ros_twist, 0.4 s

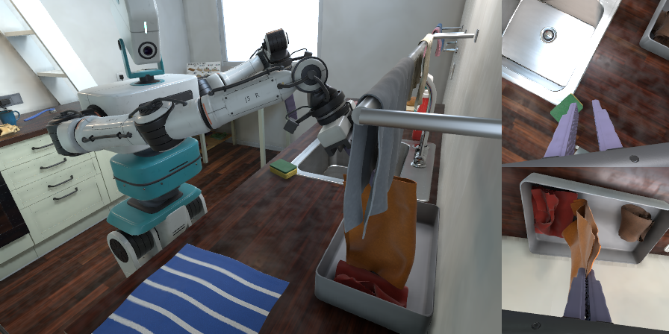R 738 -4 1140, 53 18 -83, -12 98 13, 3. L 404 297 1141, 17 13 -98, 61 -79 0, 25. Base. Camera 823 -566 1444, -52 73 -44, 83 55 -6

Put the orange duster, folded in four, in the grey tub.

right_twist: {linear: {x: -0.003, y: 0.055, z: -0.032}, angular: {x: 0.03, y: 0.00, z: 0.04}}
right_gripper: {position: 0.000}
left_twist: {linear: {x: 0.000, y: 0.000, z: 0.000}, angular: {x: 0.00, y: 0.00, z: 0.00}}
left_gripper: {position: 0.025}
cmd_vel: {linear: {x: 0.000, y: 0.000}, angular: {z: 0.000}}
